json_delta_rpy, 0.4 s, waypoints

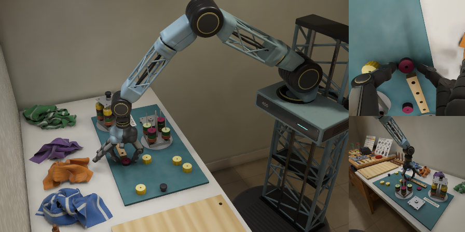R 736 -297 42, 1 -1 -100, 82 -57 2, 49, tips 0 -37 176, 30 125 157, 0 35 178, -30 119 162. Camera 1274 897 1104, -46 -70 -55, -83 55 0

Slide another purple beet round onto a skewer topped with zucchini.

{"arm": {"position": {"x": -0.7, "y": 0.1, "z": -6.4}, "rotation": {"roll": 0.0, "pitch": -0.2, "yaw": 0.0}, "grip": 0.14, "thumb": {"thumb_x": 0.0, "thumb_y": 11.0, "thumb_z": 0.0}, "index": {"index_x": 0.0, "index_y": -0.1, "index_z": 0.7}, "middle": {"middle_x": 0.0, "middle_y": -10.8, "middle_z": 0.0}, "ring": {"ring_x": 0.0, "ring_y": 5.4, "ring_z": -5.1}}}
